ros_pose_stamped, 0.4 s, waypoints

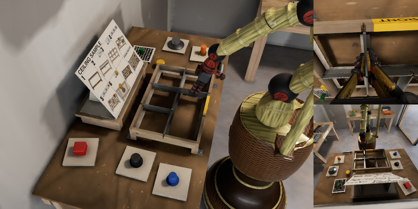R 421 -57 904, 30 1 -96, -2 100 0, 4. Base. Camera 281 985 1978, 21 -63 -75, -96 -29 -2
pose: {position: {x: 0.4213, y: -0.0567, z: 0.9040}, orientation: {x: -0.009, y: 0.989, z: 0.003, w: 0.150}}
gripper: {position: 0.0043}
base: {forward: 0.0000, left: 0.0000, turn_left: 0.000}

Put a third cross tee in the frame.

pose: {position: {x: 0.4209, y: -0.0567, z: 0.9007}, orientation: {x: -0.009, y: 0.989, z: 0.003, w: 0.150}}
gripper: {position: 0.0000}
base: {forward: -0.0001, left: 0.0002, turn_left: 0.000}
